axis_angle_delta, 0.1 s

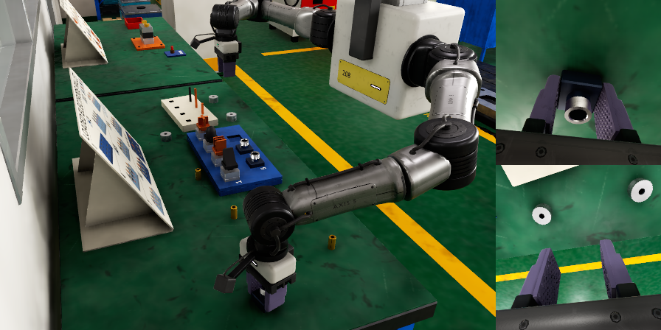R 320 -390 150, 0 0 -100, -14 -99 0, 46. L 643 413 24, 0 0 -100, 12 -99 0, 40. Base. Camera 951 906 630, -42 -76 -51, -88 48 0

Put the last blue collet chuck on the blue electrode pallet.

right position: 0.0 0.0 0.0
left position: 0.0 0.0 0.0; gripper: 3.0
base: 0.0 0.0 0.0
